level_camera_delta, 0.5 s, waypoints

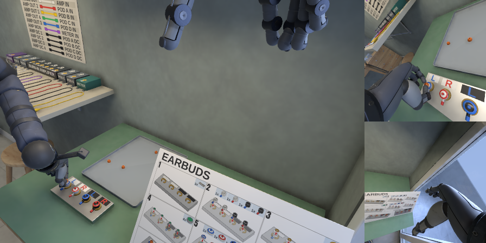R 47 36 233, 0 100 0, 93 0 37, 96, tips 15 -12 123, 21 106 124, 4 106 125, -13 107 122, -28 104 102. L -359 583 584, 0 100 0, 28 0 -96, 0, tips 17 -35 106, 18 -57 108, 6 -44 64, -10 -42 57, -22 -42 52. Base. Camera 618, 3 49 87, 100 -6 0

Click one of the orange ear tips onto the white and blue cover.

R500500501500500500500 L500510500500500500499t501489494i502511494m500499500r500500499l500500500 B500500500
